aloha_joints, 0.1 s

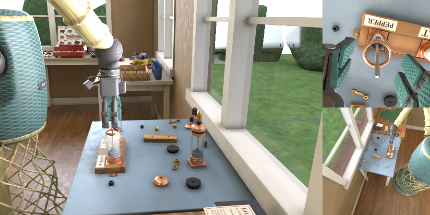R joints 148 36 27 136 -66 -49 61, 514 -195 976, 1 0 -100, -6 100 0, 70. Torso joints 614. Base. Camera 711 -1111 1310, -3 95 -30, 100 4 1
[2.590, 0.636, 0.479, 2.369, -1.155, -0.859, 1.069, 0.62, 0.614, 0.000, 0.000, 0.000]

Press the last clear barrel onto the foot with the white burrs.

[2.635, 0.646, 0.518, 2.359, -1.079, -0.917, 1.035, 0.62, 0.614, 0.000, 0.000, 0.000]
